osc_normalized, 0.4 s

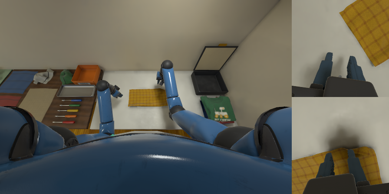R 597 -126 93, 11 6 -99, -8 -99 -6, 29. L 480 219 91, 27 -18 -95, -68 -73 -6, 31. Base. Head 0 63. Camera 94 0 796, 45 0 -89, 0 -100 0

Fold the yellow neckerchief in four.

[-0.006, 0.077, 0.007, -0.027, 0.025, 0.319, 0.32, -0.091, -0.034, -0.012, -0.037, -0.017, 0.149, 0.35, 0.000, 0.000, 0.000, 0.000, 0.000]
